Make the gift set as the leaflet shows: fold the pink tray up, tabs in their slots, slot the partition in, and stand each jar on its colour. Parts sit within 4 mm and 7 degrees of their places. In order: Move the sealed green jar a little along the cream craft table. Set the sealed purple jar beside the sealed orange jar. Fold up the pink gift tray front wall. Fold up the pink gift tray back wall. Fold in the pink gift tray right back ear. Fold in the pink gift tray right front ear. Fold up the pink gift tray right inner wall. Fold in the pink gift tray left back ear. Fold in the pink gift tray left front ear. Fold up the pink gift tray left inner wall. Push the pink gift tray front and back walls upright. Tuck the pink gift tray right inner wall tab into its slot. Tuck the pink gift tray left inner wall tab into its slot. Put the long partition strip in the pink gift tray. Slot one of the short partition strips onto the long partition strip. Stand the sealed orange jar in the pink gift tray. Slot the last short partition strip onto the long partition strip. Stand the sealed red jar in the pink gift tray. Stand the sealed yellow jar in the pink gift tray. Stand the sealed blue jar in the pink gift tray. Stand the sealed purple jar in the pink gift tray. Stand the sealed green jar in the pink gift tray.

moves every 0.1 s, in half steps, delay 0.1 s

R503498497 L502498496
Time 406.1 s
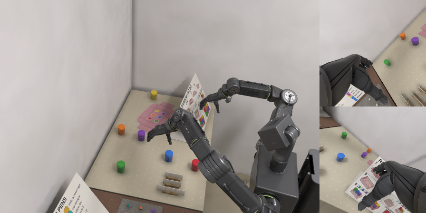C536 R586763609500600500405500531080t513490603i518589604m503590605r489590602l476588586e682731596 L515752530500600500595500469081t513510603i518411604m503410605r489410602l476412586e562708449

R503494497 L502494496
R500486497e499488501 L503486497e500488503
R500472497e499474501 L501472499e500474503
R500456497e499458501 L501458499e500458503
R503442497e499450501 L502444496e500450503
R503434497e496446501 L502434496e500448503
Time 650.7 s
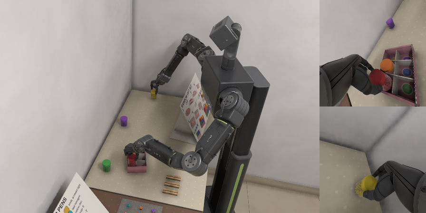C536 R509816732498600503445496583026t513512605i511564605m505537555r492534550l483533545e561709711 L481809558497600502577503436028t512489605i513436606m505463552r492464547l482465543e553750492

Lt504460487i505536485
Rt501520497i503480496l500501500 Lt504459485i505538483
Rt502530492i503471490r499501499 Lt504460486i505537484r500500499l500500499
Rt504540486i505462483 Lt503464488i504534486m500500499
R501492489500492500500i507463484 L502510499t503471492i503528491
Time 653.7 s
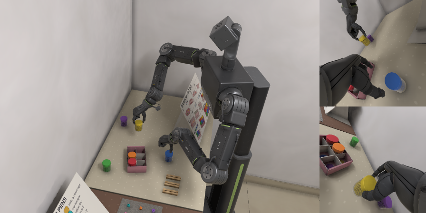C536 R485798613497600499410497458026t514511605i514563606m505538553r492536547l482535543e523718686 L529809576497600502575504434044t512499605i513422605m505463562r492466556l482467550e579763491

R475496380500452500500r500501499
R477498392500452500500t502532491i505469489l500500499
R482506407498456501500t500525494i504476493m500500499
R484514421499462503500t499518497i502481496
R490518440499472503500t500515498i500484497
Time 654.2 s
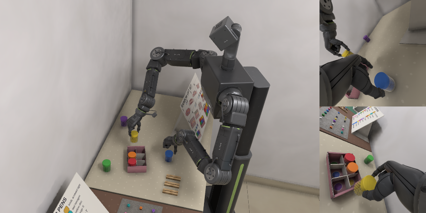C536 R480798591498600498427497432026t514511605i514563606m505538553r492537547l482535543e513717671 L533811577497600502575504434044t512499605i513422605m505463562r492466556l482467550e580764491

R495514462t500514498i501486497
R499506482500492500500t501511499i502488498
Rt501513498i502487497
Rt501521496i502481495m500500501l500500501
Rt502530492i503473491r500500501
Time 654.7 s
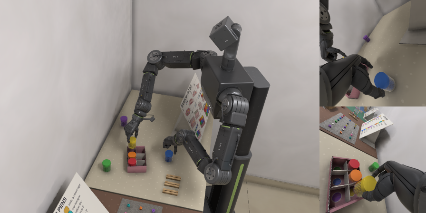C536 R479801583498600498436497423028t513510605i513563606m506538552r492537547l482535542e509717663 L533811577497600502575504434044t512499605i513422605m505463562r492466556l482467550e580764491

Rt503539487i505464485
Rt503539487
Rt502535489i506466486r500500499
Rt502532491i503469488
Rt502526494i502473492m500500499l500500499
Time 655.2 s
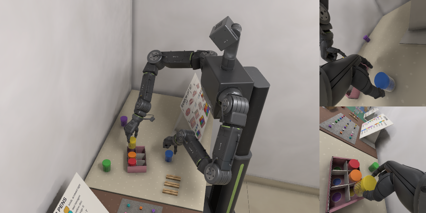C536 R479801583498600497436497423026t513512604i514563606m505538553r492536547l481535543e509717663 L533811577497600502575504434044t512499605i513422605m505463562r492466556l482467550e580764491

R503500501t502520496i500479494
Rt504518497i498481495
Rt503515498i501485497
Rt501513499i501488498
Rt501517498i502485497
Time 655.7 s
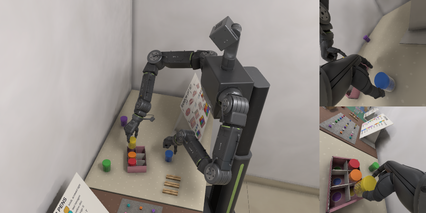C536 R479801583498600497436497423027t514510605i512563605m506538552r492536547l481535542e510717663 L533811577497600502575504434044t512499605i513422605m505463562r492466556l482467550e580764491

Rt501524495i503478494m500500501r500500501l501500501
R502500499t502534490i505469489 L502500499
R500514500t502536489i505468488e497504490 L502512499
R497530499t502534490 L502526499t500499500i499504501
R497540499t501530492i505470490r499500499 L503538501t500497500
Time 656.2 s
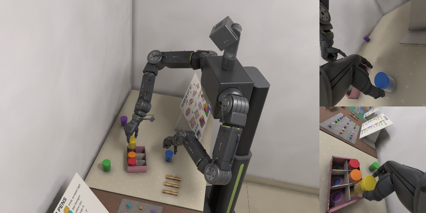C536 R478802583498600497436497423026t514512605i511563605m505538553r492536547l482535543e509717663 L533812577497600502575504434044t512499605i513422605m505463562r492466556l482467550e581764491

R500540500t500526494i504474492m500500499l500500499 L501540502t500494499i500506500
R502526499t500520496i504480495 L501530502t500490500i500509500
Rt499515498i503484497 Lt500490500i500510500
Rt499512499i503488498 Lt500490500i500505500
Rt499512499i501488498 Lt500498500i500505500
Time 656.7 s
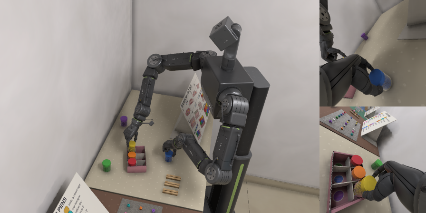C536 R478809583498600497436497423027t513511605i513563605m506538552r491536547l482535542e510722661 L532818577497600502575504434029t512490605i512433606m505463562r492466556l482467550e582765493

Rt501519497i502484497m500500501 Lt501487498i502517497m500500499r500500499l500500499
Rt502527494i503476493r500500501l500499501 Lt503470492i505534489m500500497r500500497l500500498
Rt504537488i505466486 Lt505457483i507543479
Rt504538488i505465486 L502498499m500500497l501500498
Rt503536488i504465486 L502490499t506454480i505544477m500500497r500500498l501499498
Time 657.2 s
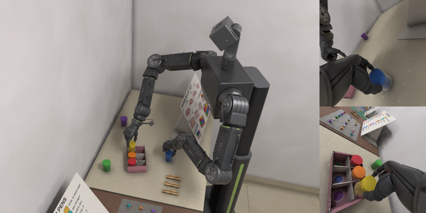C536 R478809583498600497436497423026t512511605i513563606m505538553r491536547l481535543e510722661 L532819577497600502575504434025t512488605i515437606m505463560r492466553l482467548e582765493

Rt503532491i506468489r500500499l501501499 L502482499t505458483i506542480r500500498
Rt502526494i504474492m500500499 L502480499t504466488i505538485m500500497r500500498l500500498
Rt501519496i503480495 L502484499t503475493i505532490r500500498l500500498
Rt501514498i503485497 Lt502481496i503526494m500500498r500500498
Rt500511499i502488498 Lt501485497i498521495m500500498r500500498l500500498
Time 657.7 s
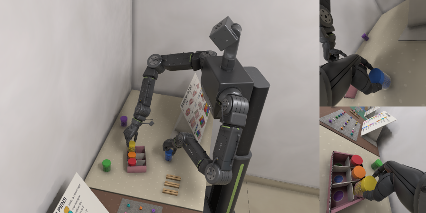C536 R478809583498600497436497423027t512511605i511563605m506538552r491536547l482535542e510722661 L532816577497600502575504434025t513486604i516435606m505463556r492466551l482467545e581765492

Rt500510499i502490498 L503498501t505479496i495524493m500500498r500499498l500499498
Rt501517498i502486497m500500501r500500501l500500501 Lt505480496i500521495m500499498
Rt501526495i503478494l500499501 Lt503479496
Rt503537489i505467488 Lt502473494i503525493r499499499l500499500
Rt504541486i506462484 Lt501470492i505528491
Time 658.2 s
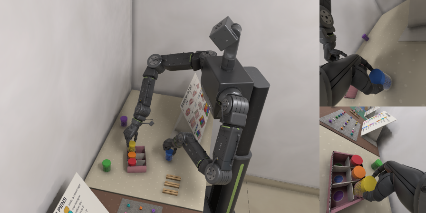C536 R478809583498600497436497423027t512511605i512563605m505538553r491536547l482535543e510722661 L532815577497600502575504434027t515489605i512437605m505462553r492465548l482466543e581765492

Rt504540486i506463484
Rt504536489i506465486r500500499l500501499 Lr500499499
Rt503531492i505469490 L503500501t502467490i502532488
Rt502524495i503476493m500500499 Lt503466489i501534487
Rt501518497i503482496
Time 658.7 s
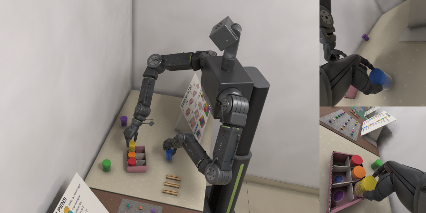C536 R478809583498600497436497423026t512511605i511563605m505538553r491536547l481535543e510722661 L532816577497600502575504434026t513488604i515436606m505462553r491464547l482465543e581765492

Rt500514498i503486497 Lt504469491i503531489
Rt500511498i502489498 Lt504472493i501528491
Rt500510499i502490499 Lt503475494i501526492
R504510501t501518497i502483496m500500501r500500501l501499501 Lt501481496i502520495
R504532499t502529493i504472491m500500502 Lt500484497i501517496
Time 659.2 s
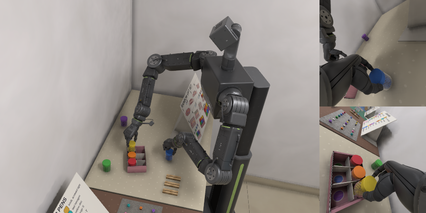C536 R478809583498600497436497423028t512510604i513564606m506538552r491536547l481535542e510722661 L533816578497600502575504434026t515488605i512436605m505462553r491464547l482465543e581765492

R506548498t504540486i506462484 Lt500486498i502514497
R506550498t504541486m500500501 Lt500484498i502516497
R506538498t502521496i502480495m500500499 Lt500477496i503522495
Rt500499500i501500500m500500499 Lt502467491i505530490
Rt500498500i501501500 Lt502464489i506533488
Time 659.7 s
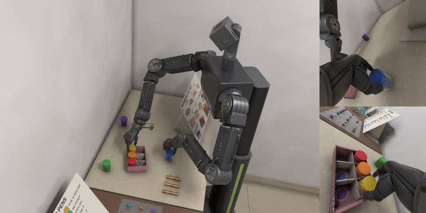C536 R478817583498600498436497423026t512511604i512563605m505538554r491536548l482534543e511728659 L532816578497600502575504434027t514489605i512437605m505462553r491464547l482465543e581765492

Rt500498500i500501500 Lt502466490i502532488
Rt500498500i500502500 L489484497t506459485i501539482e480492496
R500496500t500498500i500502500 L463458495t505463487i504536485
R500486500t501496500i500507500m500499503r500500501l500500501 L436438490500498500500t505468490i502532488
R500468500t501498500m500500505r500497503l500499503 L415434489t503474494i502526492
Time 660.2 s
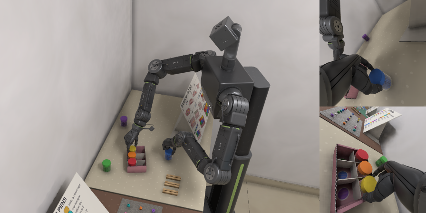C536 R478818583498600497436497423032t512507604i513567605m506538553r491536548l482534543e512729659 L529812577497600502575504434026t513488605i514437605m505462553r491464547l482465543e577763491

R500450521499496503500t501498500i500506500m500500505r500497504l500499502 L404440486t502480496i501520495
R495440558498490507500t501496500i500507500m500500505l501499504e506448561 L397448486500498500500t501485498i501515497
R491444593497486509500t500496500m500499504e517440581 L395454486t500489498i502511498
R484456618497486509500r500500502l500500503e525438587 L393462487t500491499i502509499
R481466627496486508500m500500502 L400478487498498501500t500486498i502512498
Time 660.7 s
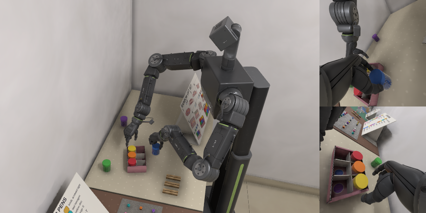C536 R477808592494600496441493420042t513502604i513577606m506536561r492533552l482533548e514719671 L508801574498600502576503435027t514489604i512436605m505462553r491464547l482465543e562757492

R478476632497488505500r500500502 L410502486499496503500t500477496i503521495m500500501r500500501
R476480633499488503500 L434516489t502465490i505532488
R474486632500490500500l501500501 L464514492501498502500t503460486i506538484
R470488633501490497500r500501501 Lt503461487i507537485
R469494631503492495500 Lt502463488i507536486m500500499r500500499
